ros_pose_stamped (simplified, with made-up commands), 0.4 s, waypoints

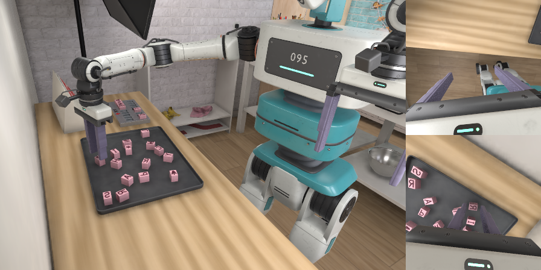R 546 -379 48, 0 0 -100, 14 -99 0, 42. L 290 241 255, 0 0 -100, 4 -100 0, 128. Base. Camera 810 375 530, -60 -64 -48, -75 66 6
right_pose: {position: {x: 0.5456, y: -0.3789, z: 0.0482}, orientation: {x: 0.998, y: 0.069, z: 0.001, w: 0.000}}
right_gripper: {position: 0.0419}
left_pose: {position: {x: 0.2899, y: 0.2411, z: 0.2546}, orientation: {x: -1.000, y: -0.018, z: -0.001, w: 0.001}}
left_gripper: {position: 0.1280}
base: {forward: 0.0000, left: 0.0000, turn_left: 0.000}

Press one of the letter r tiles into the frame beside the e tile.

right_pose: {position: {x: 0.5456, y: -0.3789, z: 0.0302}, orientation: {x: 0.998, y: 0.069, z: 0.001, w: 0.000}}
left_pose: {position: {x: 0.2896, y: 0.2408, z: 0.2549}, orientation: {x: -1.000, y: -0.018, z: -0.002, w: 0.001}}
base: {forward: -0.0006, left: 0.0000, turn_left: 0.000}
